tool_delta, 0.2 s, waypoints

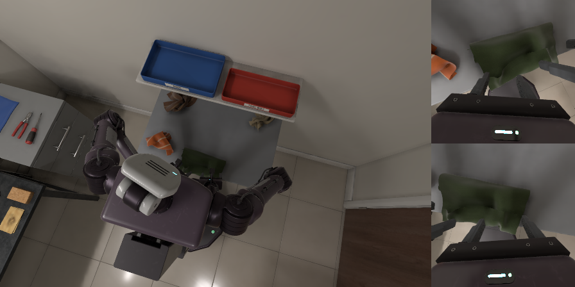R -21 1231 181, 2 85 53, 100 -1 -3, 82. L -163 1229 215, 36 85 38, 74 -1 -67, 60. Base. Camera 2041, 0 96 28, 100 0 0

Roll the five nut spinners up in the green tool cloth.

R508506488499499500500 L507496490500500500500 B500500500
